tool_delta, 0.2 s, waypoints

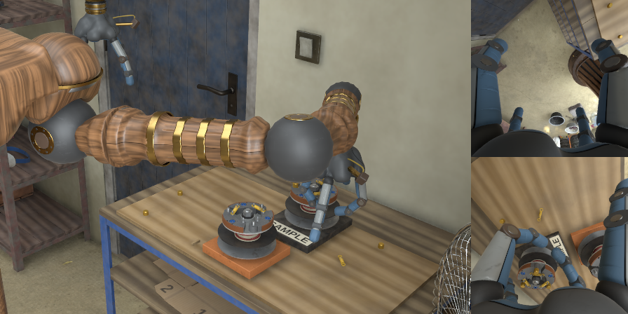R 244 755 1292, -1 100 0, -92 -1 39, 17, tips 0 -18 163, 140 0 163, 0 18 163, -146 0 158. L -386 586 1787, 0 100 0, 87 0 -50, 195, tips 0 110 179, 110 0 179, 0 -110 179, -110 0 179. Camera 900, 1 43 90, 100 -2 0

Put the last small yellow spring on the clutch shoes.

R492473542501499500501t500500501i503500497m499500500r500500500 L500500501500500500500
